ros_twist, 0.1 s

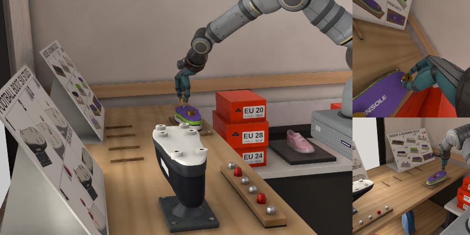R 500 -343 79, 0 0 -100, 34 -94 0, 10, tips 13 23 104, 14 54 105, 6 38 53. Base. Camera 783 1210 396, -16 -96 -23, -98 17 -3

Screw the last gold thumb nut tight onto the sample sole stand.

twist: {linear: {x: 0.000, y: 0.000, z: -0.028}, angular: {x: 0.00, y: 0.00, z: 0.00}}
gripper: {position: 0.000}
thumb: {thumb_x: 0.000, thumb_y: 0.000, thumb_z: 0.000}
index: {index_x: 0.000, index_y: 0.000, index_z: 0.000}
middle: {middle_x: 0.000, middle_y: 0.000, middle_z: 0.000}
cmd_vel: {linear: {x: 0.000, y: 0.000}, angular: {z: 0.00}}
